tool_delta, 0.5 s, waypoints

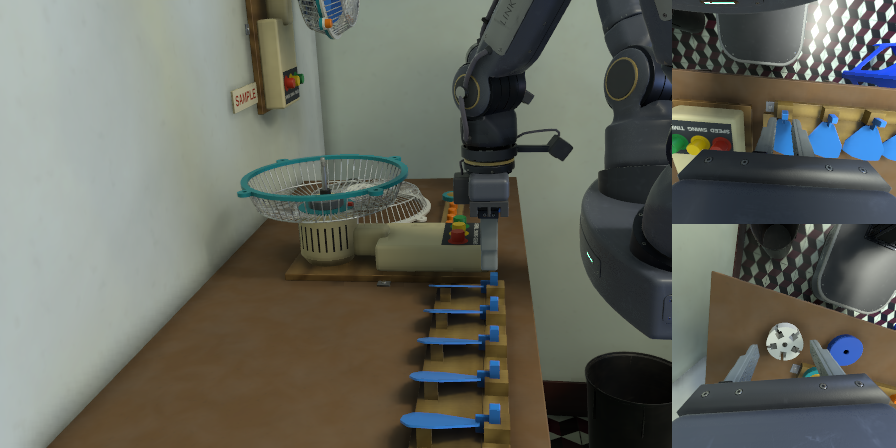R 279 358 1363, 0 100 0, 17 0 -99, 73. L 179 341 845, 0 100 0, -21 0 -98, 22. Base. Camera 407, -2 31 95, 100 8 0

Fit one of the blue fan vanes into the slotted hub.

R499501529501500499500 L500500500 B500500500
